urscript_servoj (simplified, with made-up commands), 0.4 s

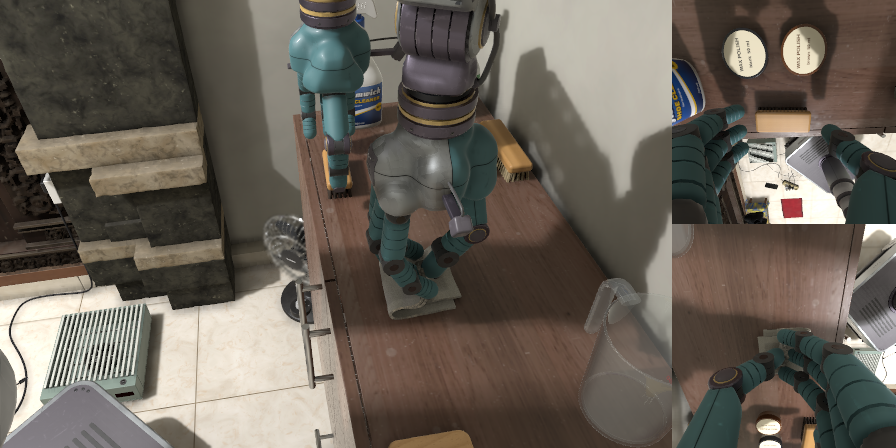R joints 36 41 8 106 -48 30 -123, 582 -485 74, 2 0 -100, -70 71 -2, 2, tips 0 -13 232, 37 1 233, 0 17 236, -37 1 233. L joints -58 102 -76 64 74 71 40, 739 -216 75, 0 1 -100, -74 -67 0, 131, tips 0 81 232, 37 -78 235, 0 -78 235, -37 -78 234. Torso joints 198. Camera 97 -714 631, 58 46 -67, 59 -81 -4
right: servoj([0.6226, 0.7114, 0.1411, 1.8564, -0.8435, 0.5271, -2.1488])
right: rq_move(252)
right: set_thumb([0.000, -0.013, 0.232])
right: set_index([0.037, 0.001, 0.233])
right: set_middle([0.000, 0.017, 0.236])
right: set_ring([-0.037, 0.001, 0.233])
left: servoj([-1.0078, 1.7836, -1.3316, 1.1253, 1.2953, 1.2305, 0.6946])
left: rq_move(90)
left: set_thumb([0.000, 0.081, 0.232])
left: set_index([0.037, -0.078, 0.235])
left: set_middle([0.000, -0.078, 0.235])
left: set_ring([-0.037, -0.078, 0.234])
set_torso([0.198])

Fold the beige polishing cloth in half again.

right: servoj([0.5322, 0.6545, 0.0497, 1.9821, -0.9419, 0.4289, -2.0013])
right: rq_move(255)
right: set_thumb([0.000, -0.005, 0.228])
right: set_middle([0.000, 0.010, 0.233])
right: set_ring([-0.037, 0.002, 0.233])
left: servoj([-1.0089, 1.7835, -1.3311, 1.1270, 1.2961, 1.2285, 0.6935])
left: rq_move(89)
left: set_index([0.037, -0.079, 0.235])
left: set_middle([0.000, -0.079, 0.235])
left: set_ring([-0.037, -0.079, 0.234])
